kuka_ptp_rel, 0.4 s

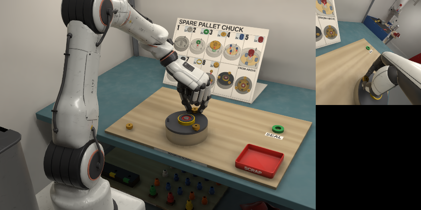R joints -10 19 104 -63 76 90, 613 -35 89, -1 0 -100, 18 -98 0, 9, tips 22 45 176, 22 87 177, 9 64 89, -15 61 79, -31 60 72. Torso joints 481. Base. Camera -450 -595 776, 72 49 -49, 53 -85 -6

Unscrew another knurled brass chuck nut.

PTP_REL {A1 3.29, A2 -7.55, A3 10.09, A4 1.91, A5 -22.80, A6 -11.95}
GRIP(0.0)
